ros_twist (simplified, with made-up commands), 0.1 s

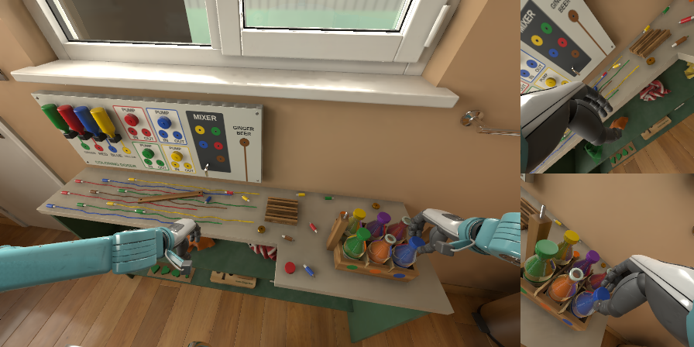R 428 -354 169, 0 0 -100, 100 -5 0, 28, tips 15 24 125, 22 68 125, 4 68 126. L 360 242 101, -1 0 -100, -100 0 1, 35, tips 15 -22 124, 21 -72 126, 4 -72 126. Base. Camera 127 11 640, 72 10 -69, 14 -99 0

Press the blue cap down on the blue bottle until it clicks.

right_twist: {linear: {x: 0.000, y: 0.000, z: 0.000}, angular: {x: 0.00, y: 0.00, z: 0.00}}
right_gripper: {position: 0.026}
right_thumb: {thumb_x: 0.000, thumb_y: 0.000, thumb_z: 0.000}
right_index: {index_x: 0.000, index_y: 0.000, index_z: 0.000}
right_middle: {middle_x: 0.000, middle_y: 0.000, middle_z: 0.000}
left_twist: {linear: {x: 0.000, y: 0.000, z: 0.000}, angular: {x: 0.00, y: 0.00, z: 0.00}}
left_gripper: {position: 0.035}
left_thumb: {thumb_x: 0.000, thumb_y: 0.000, thumb_z: 0.000}
left_index: {index_x: 0.000, index_y: 0.000, index_z: 0.000}
left_middle: {middle_x: 0.000, middle_y: 0.000, middle_z: 0.000}
cmd_vel: {linear: {x: 0.000, y: 0.000}, angular: {z: 0.00}}
